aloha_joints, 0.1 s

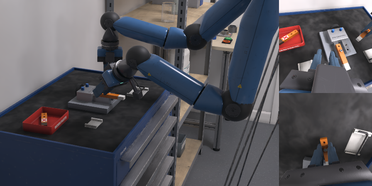R joints -12 36 67 0 -103 -101, 632 -103 51, 0 1 -100, -92 -38 0, 18. L joints -2 0 115 18 -71 -23, 569 137 90, 66 -30 -69, -43 -90 -1, 26. Torso joints 802. Base. Camera 19 1482 639, 28 -89 -35, -95 -31 4
[-0.029, 0.002, 2.004, 0.306, -1.247, -0.399, 0.28, -0.201, 0.636, 1.170, 0.005, -1.805, -1.761, 0.19, 0.802, 0.000, 0.000, 0.000]

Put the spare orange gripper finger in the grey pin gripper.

[-0.271, -0.108, 2.127, -0.018, -1.177, 0.008, 0.28, -0.289, 0.626, 1.256, 0.006, -1.883, -2.073, 0.00, 0.802, 0.000, 0.000, 0.000]
